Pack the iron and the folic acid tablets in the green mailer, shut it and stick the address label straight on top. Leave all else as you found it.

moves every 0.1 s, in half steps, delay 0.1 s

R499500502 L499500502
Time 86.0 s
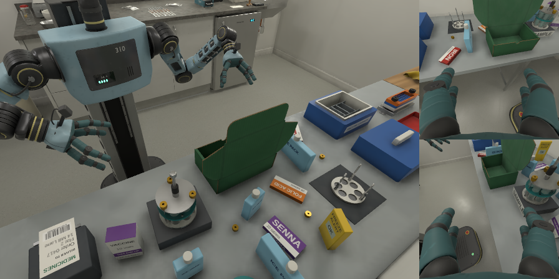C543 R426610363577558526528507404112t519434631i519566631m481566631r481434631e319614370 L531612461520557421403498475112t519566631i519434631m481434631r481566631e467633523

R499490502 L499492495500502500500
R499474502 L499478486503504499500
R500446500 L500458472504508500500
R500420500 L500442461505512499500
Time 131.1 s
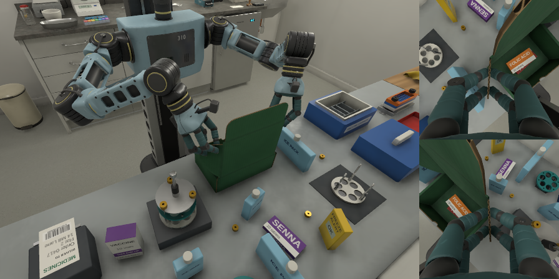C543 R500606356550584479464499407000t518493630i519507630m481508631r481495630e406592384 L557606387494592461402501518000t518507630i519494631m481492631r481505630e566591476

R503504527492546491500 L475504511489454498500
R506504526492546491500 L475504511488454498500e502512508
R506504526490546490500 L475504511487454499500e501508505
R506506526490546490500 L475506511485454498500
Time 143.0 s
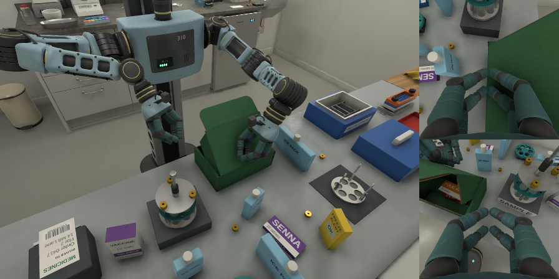C543 R473615376552575460441499420000t519492631i519508631m481507631r481491631e370559398 L529624366453584472448500586000t518506630i519493630m481491631r481504630e546593456

R504484537503452502500t500503500r500504500e476532509
R512484548501452498500t500503499i500494498m500494498r500505498e487524506
R517484558499452497500t500504499e492518502
R520484565499454495500i500494497r500505497
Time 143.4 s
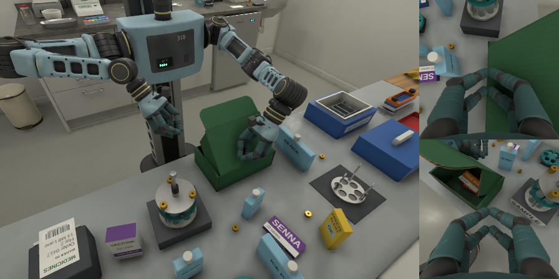C543 R474612382560577478465500406000t519494631i519507631m481506631r481493631e365565400 L529624366453584472448500586000t518506630i519493630m481491631r481504630e546593456

R521484568499452495500r500505498
R523482569499452495500
R527482566500452496500
R536478567500454496500
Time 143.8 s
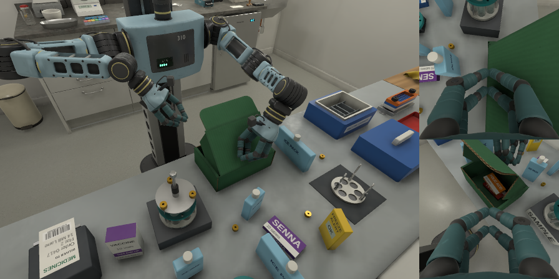C543 R477610393566575494491500400000t519494631i519507631m481506631r481493631e364566400 L529624366453584472448500586000t518506630i519493630m481491631r481504630e546593456

R557472561500454496500t500503498
R582462554500456496500e582452457
R603454545500460496500i500495498e606444452
R616450539501464494500e620450456
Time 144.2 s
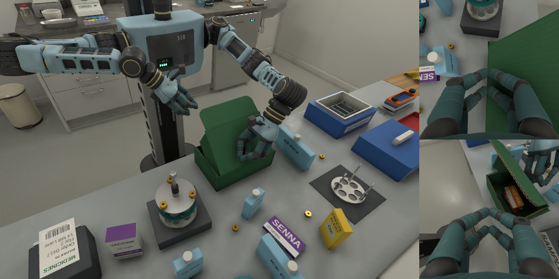C543 R487605403567573512518500402000t519494631i519507631m481506631r481493631e371562396 L528624366453584472448500586000t518506630i519493630m481491631r481504630e546593456

R620450536501468494500t500502499r500504498
R615452533501472494500
R595458527502476497500
R571468520502482497500
